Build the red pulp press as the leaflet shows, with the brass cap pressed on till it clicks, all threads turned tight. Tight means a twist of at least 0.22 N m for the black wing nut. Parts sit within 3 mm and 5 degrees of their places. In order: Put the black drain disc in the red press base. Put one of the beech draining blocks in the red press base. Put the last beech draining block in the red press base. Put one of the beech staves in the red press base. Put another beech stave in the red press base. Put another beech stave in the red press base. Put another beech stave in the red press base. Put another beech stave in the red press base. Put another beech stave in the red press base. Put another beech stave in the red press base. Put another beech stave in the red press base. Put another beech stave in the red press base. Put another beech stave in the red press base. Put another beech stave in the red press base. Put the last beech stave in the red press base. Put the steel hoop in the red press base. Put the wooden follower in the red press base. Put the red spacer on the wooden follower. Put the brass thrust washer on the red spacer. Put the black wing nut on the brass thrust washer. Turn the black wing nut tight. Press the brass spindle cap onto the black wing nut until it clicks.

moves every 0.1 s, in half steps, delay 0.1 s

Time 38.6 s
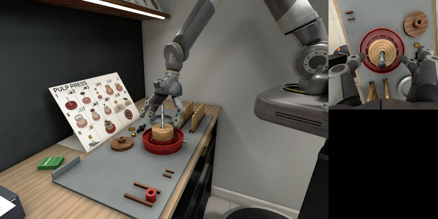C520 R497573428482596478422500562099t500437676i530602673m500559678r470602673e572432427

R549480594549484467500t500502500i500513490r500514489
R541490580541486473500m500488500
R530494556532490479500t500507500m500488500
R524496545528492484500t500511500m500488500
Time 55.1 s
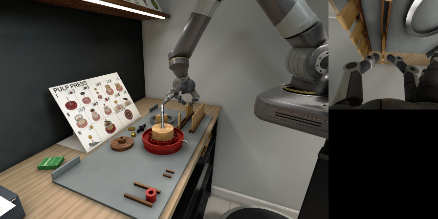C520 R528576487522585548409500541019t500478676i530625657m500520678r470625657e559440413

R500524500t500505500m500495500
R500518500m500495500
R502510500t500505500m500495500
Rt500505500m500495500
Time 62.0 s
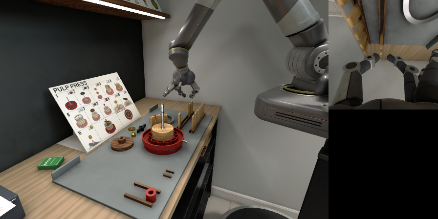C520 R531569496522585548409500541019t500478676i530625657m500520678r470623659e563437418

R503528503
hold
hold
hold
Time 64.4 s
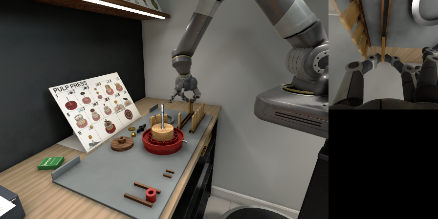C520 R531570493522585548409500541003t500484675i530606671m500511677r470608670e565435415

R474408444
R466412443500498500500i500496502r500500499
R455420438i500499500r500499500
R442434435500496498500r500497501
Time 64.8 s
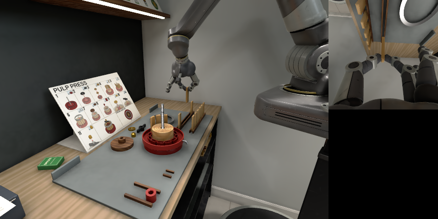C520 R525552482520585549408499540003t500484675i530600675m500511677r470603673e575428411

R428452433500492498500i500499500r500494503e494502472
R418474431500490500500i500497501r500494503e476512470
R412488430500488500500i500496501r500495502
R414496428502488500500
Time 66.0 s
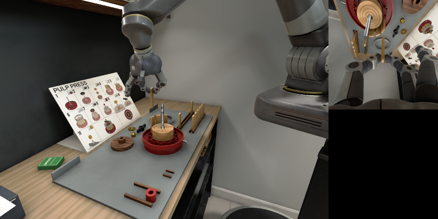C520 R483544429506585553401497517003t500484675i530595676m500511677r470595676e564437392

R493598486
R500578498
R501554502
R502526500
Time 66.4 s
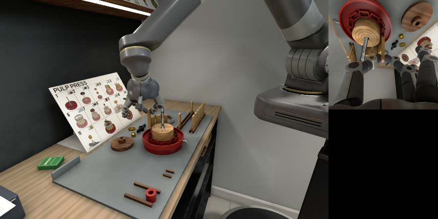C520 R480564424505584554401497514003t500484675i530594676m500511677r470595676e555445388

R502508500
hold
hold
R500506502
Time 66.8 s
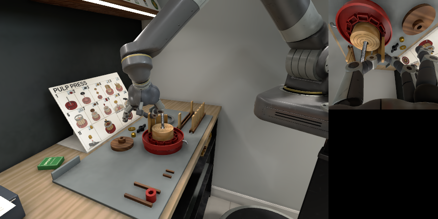C520 R481568424504585553401496514003t500484675i530594676m500511677r470595676e554446387

R500514502
R500518500
R500518500
R500518500
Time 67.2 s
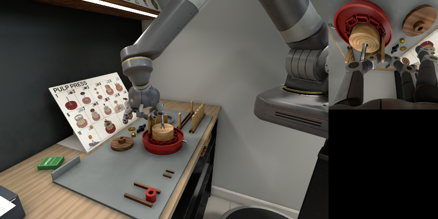C520 R480570424504585553401496514003t500484675i530594676m500511677r470595676e553448387

R500518500
R502512500
R502504500
hold
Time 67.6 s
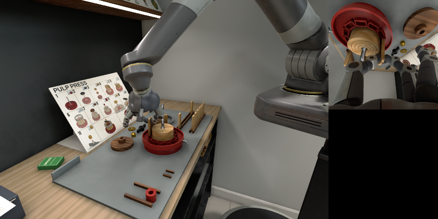C520 R481574424504585553401496514003t500484675i530594676m500511677r470595676e551449387

hold
R500498500t500506498m500490496
R500496500t500499500m500499500
R500494500t500498500m500501500
R500492500t500497500m500503500
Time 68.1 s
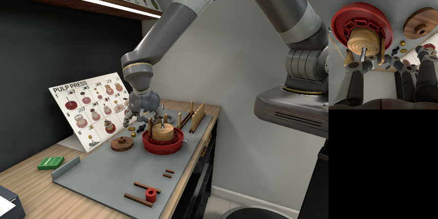C520 R481573424504585553401496514004t500484675i530594676m500511677r470595676e552449387

R500478500t500497500m500504500
R500458500t500496500
R501426502t500497500i500507497m500505500r500507497
R504400507i500517491m500504500r500518490
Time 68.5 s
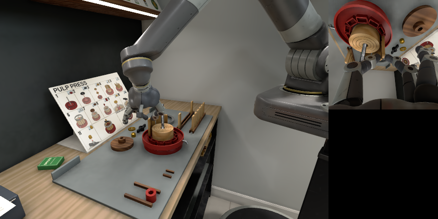C520 R480568424504585553401496514012t500480675i530594676m500515678r470595676e554447387

R511392523500502500500i500520489m500504500r500520488
R518400543500504498500t500499501i500516490r500518488
R528428571500508498500i500513491r500513490
R537460593500510498500i500509492r500510493
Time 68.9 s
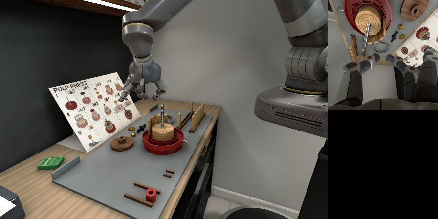C520 R483546429504585553401496515018t500478675i530614666m500519678r470614665e564436392

R543492605500510498500i500508493r500506495
R547512606500510498500e508492529
R549522602500510498500r500501499e502496525
R552524599500510498500r500501499
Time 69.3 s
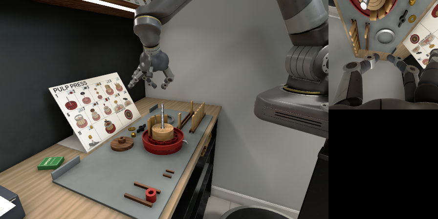C520 R492542451509585552403497522019t500478676i530623658m500520678r470623658e569432400

R557526598500508498500i500501499
R563526595500508500500
R569524591500510500500
R572524587498510500500
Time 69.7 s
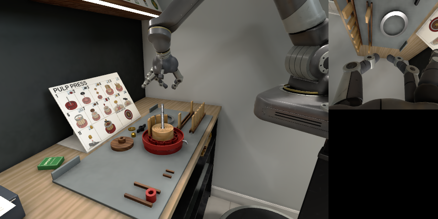C520 R507549475514585551405498530019t500478676i530624657m500520678r470624657e570431408

R575526584499510498500
R579526581500508498500
R580528579500508500500
R577536574500508500500
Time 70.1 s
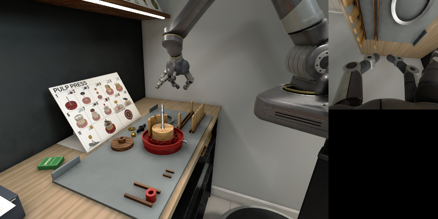C520 R524555494519585549407500537019t500478676i530625657m500520678r470624657e571431416

R562560560500508498500
R545576544
R525572525500502500500
R508552508
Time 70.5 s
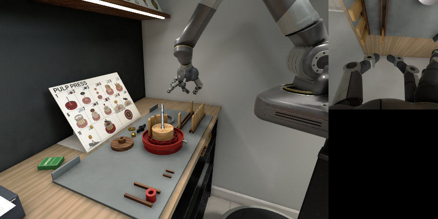C520 R536566505522585548409501541019t500478676i530625657m500520678r470624657e565436421

R500528500
hold
hold
hold
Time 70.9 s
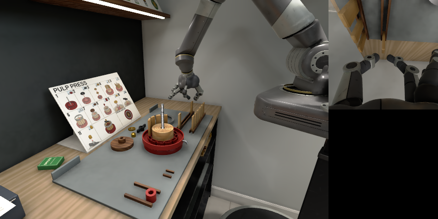C520 R536574506522585548409500541019t500478676i530625657m500520678r470624657e561439423

R500508500
R500518500
R502524500
R502526500t500505500m500497501
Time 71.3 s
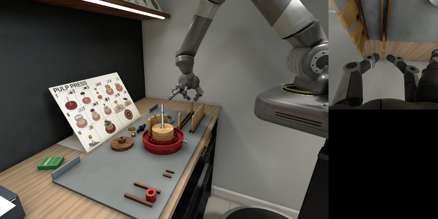C520 R537576506522585548409500541019t500478676i530625657m500520678r470624657e559440423

R500524500m500496501
R500518500t500506500m500496500
R500510500t500506500m500494500
Rt500506500m500494500
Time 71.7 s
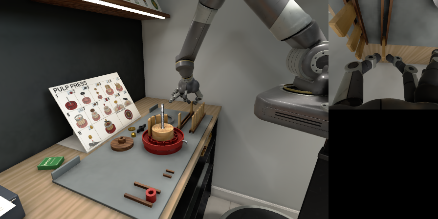C520 R537581506522585548409500541012t500482676i530625657m500517679r470624657e556444424

Rt500506500
Rt500503499m500496498
Rt500507496i500495504m500487494r500496504
R500500500t500512494i500493506m500479490r500493506
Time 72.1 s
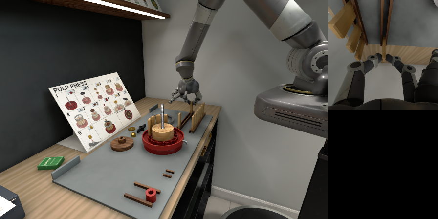C520 R537581506522585548409500541005t500486677i530625657m500514679r470624657e556444424

Rt500514493i500493506m500478489r500493506
Ri500492506m500478490r500492506
R500496500i500492506r500492506
R500476498i500492506m500478490r500492506
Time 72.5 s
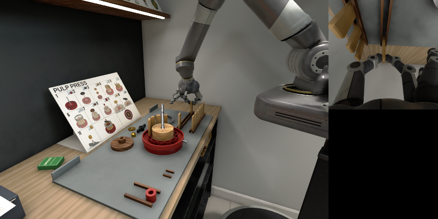C520 R537581506522585548409500541003t500487675i530617663m500513678r470617663e556444424

R499452494i500492505r500492505
R490426475i500492505r500492505
R478410454i500492505r500492505
R473402442i500492505r500492505
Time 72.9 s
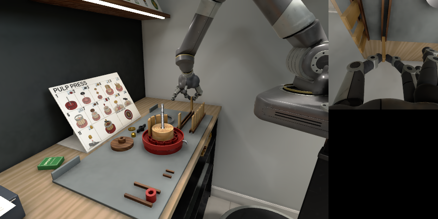C520 R535569502521585548409500541003t500487675i530606671m500513678r470606670e566435419

R469404439i500493504r500492504
R462412435500496498500
R451420429500490498500
R440436424500484500500i500498501r500497501
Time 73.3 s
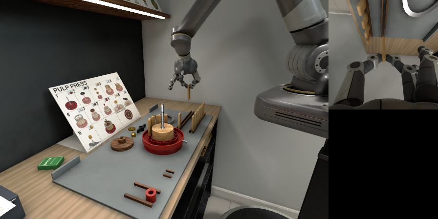C520 R528548489520585549408500538003t500487675i530599675m500513678r470598675e579426412

R430452422500478500500
R423468420500474500500
R417480416502470500500e495502470
R422486413502468500500e495504470
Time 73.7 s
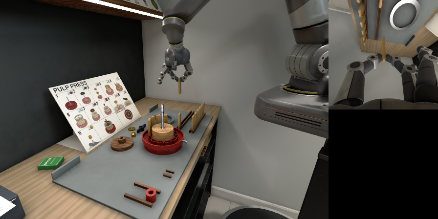C520 R514539473512585551403499524003t500487675i530598676m500513678r470595676e582425408

R427488409500468502500e498502475
R436488406500468502500
R441488402500468502500
R449488395500468502500
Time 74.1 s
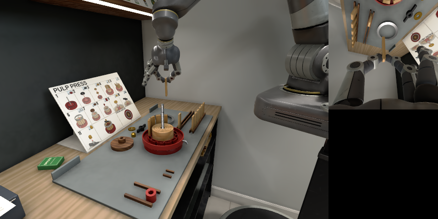C520 R497536454499585553400498500003t500487675i530598676m500513678r470595676e581425402

R456490393500466502500
R462506394500468502500
R464528401498470501500
R471564423498476501500
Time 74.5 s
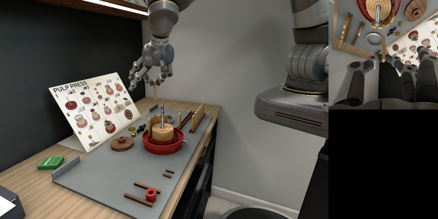C520 R486536427483585551404497473003t500487675i530598676m500513678r470595676e581426396

R482592448500484502500
R492608475500492502500
R498608491
R502586500
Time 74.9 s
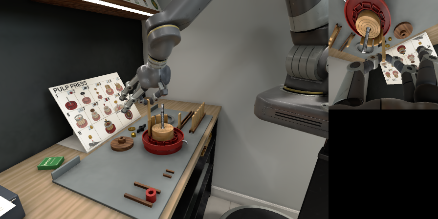C520 R482556417478585549407497463003t500487675i530597676m500513678r470595676e569433390

R501558502
R502530500
hold
hold
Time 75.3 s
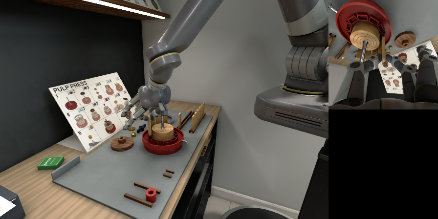C520 R482567417477585548407496463003t500487675i530597676m500513678r470595676e565437388

hold
R501500502
hold
R501500502
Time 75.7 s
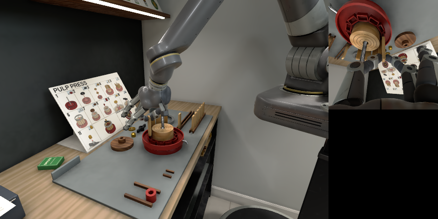C520 R482567417477585548407496463003t500487675i530597676m500513678r470595676e565437388

hold
hold
hold
R500506502
R500514502
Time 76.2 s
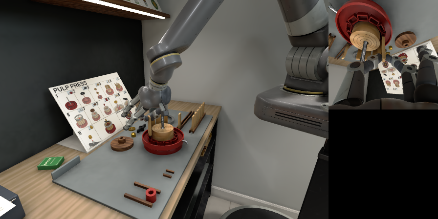C520 R482568417477585548407496463003t500487675i530597676m500513678r470595676e565437388

R500518502
R500520500
R502520500
R502520500
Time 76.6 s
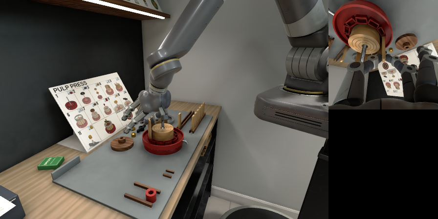C520 R482572418477585548407496463003t500487675i530597676m500513678r470595676e562439387

R500512500
hold
hold
hold
hold
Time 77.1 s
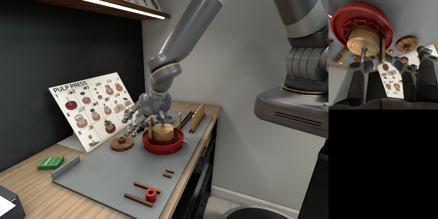C520 R482574418477585548407496463003t500487675i530597676m500513678r470595676e562440386

hold
R500498498
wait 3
R500498500t500507497m500488495
R500496500t500499500m500499500
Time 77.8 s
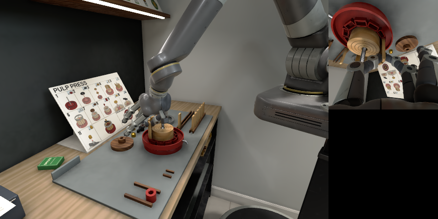C520 R482574417477585548407496463003t500487675i530597676m500513678r470595676e562440386

R500494500t500498500m500501500
R500492500t500497500m500503500
R500480500t500497500m500504500
R500460502t500494500i500508496m500506500r500508496
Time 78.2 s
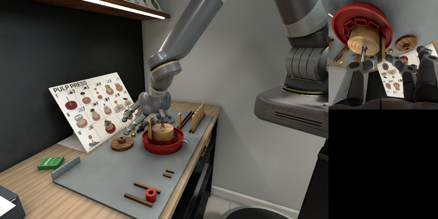C520 R482571417477585548407496463009t500483676i530597676m500516678r470595676e563439387

R501428502t500494500i500516491r500518490
R505404505500502500500i500520487r500520488
R517402523500510498500i500516488r500519488
R533418543500520498500i500510492r500513490
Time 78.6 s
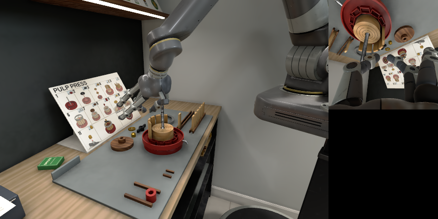C520 R484553419479585549406496466019t500478676i530614666m500521678r470615665e574430392

R548458567500532498500i500508493r500509493
R563496581501540496500i500508493e510494511
R571520583501542496500i500508493r500503497
R577526574500544498500i500508493r500501499
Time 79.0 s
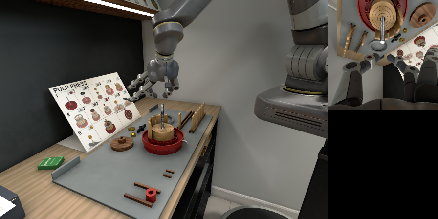C520 R495548433491585552401497488020t500478676i530618663m500521678r470624658e578428396

R588528562500544498500i500505496
R595528552501542496500i500502498
R597532540501540496500
R595540531500538498500
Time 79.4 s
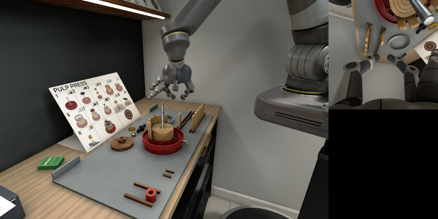C520 R518556447512585551403499524020t500478676i530624658m500521678r470625657e578427399

R579560523500532498500
R554576515499522498500
R529572509499512498500
R510552502
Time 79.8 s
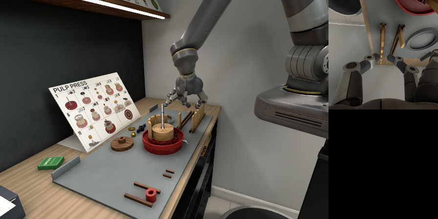C520 R530570451522585548409500541020t500478676i530624657m500521678r470625657e570432399

R504526499
hold
hold
hold
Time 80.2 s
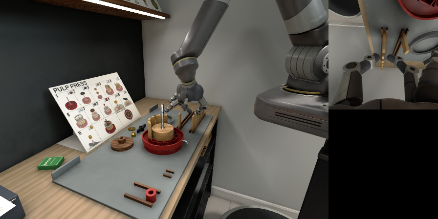C520 R531574451522585548409500541020t500478676i530624657m500521678r470625657e568433399

R498508501
R498518501
R500526502
R500526500t500504500m500495499
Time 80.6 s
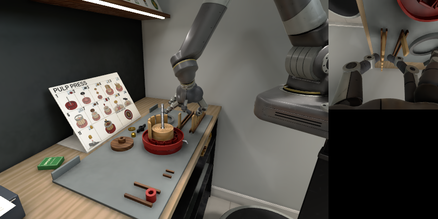C520 R531577451522585548409500541020t500478676i530624657m500521678r470625657e565435398

R500524500m500494499
R500518500t500504500m500494500
R500510500t500505500m500495500
Rm500496500
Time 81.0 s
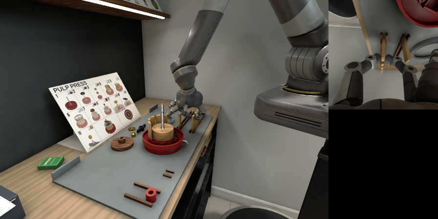C520 R531581451522585548409500541011t500481676i530624657m500516678r470625657e562437398

Rt500504500m500495500
Rt500499500m500499500
Rt500504498i500498502m500492496r500498502
Rt500510496i500493506m500484493r500493506
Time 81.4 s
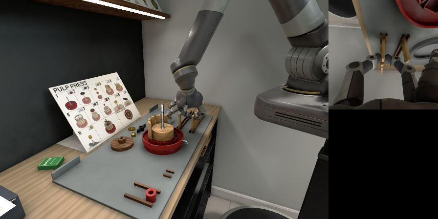C520 R531581451522585548409500541007t500483676i530624657m500513679r470625657e562438398

Rt500514494m500479490
Ri500492506m500481491r500492506
R502496500t500514494i500492506m500480491r500492506
R500476500i500492506r500492506
